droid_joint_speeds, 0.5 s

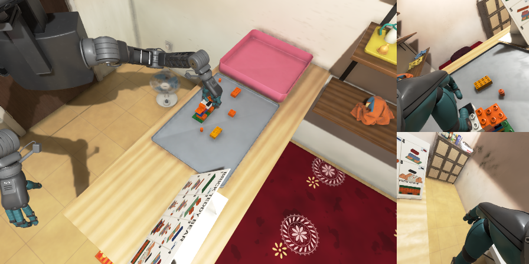R joints 96 15 -82 80 -119 84 -116, 636 10 1011, 0 0 -100, 100 0 0, 96, tips 15 -12 123, 21 106 124, 4 106 125, -13 107 122. L joints -40 34 76 118 56 -86 10, 226 689 886, 4 -5 -100, -75 -67 0, 12, tips 17 -28 106, 17 -66 108, 7 -44 74, -10 -40 66. Torso joints 228. Base. Camera 950 424 1781, -53 16 -83, 21 98 5

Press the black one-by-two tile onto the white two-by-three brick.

[0.00, 0.00, 0.00, 0.00, 0.00, 0.00, 0.00, 0.00, 0.000, 0.000, 0.000, 0.000, 0.000, 0.000, 0.000, 0.000, 0.000, 0.000, 0.000, 0.000, -0.05, 0.05, -0.08, -0.03, -0.09, 0.07, 0.02, 0.87, 0.000, 0.000, 0.000, 0.000, 0.000, 0.000, 0.000, 0.000, 0.000, 0.000, 0.000, 0.000, 0.000, 0.000, 0.000, 0.000]
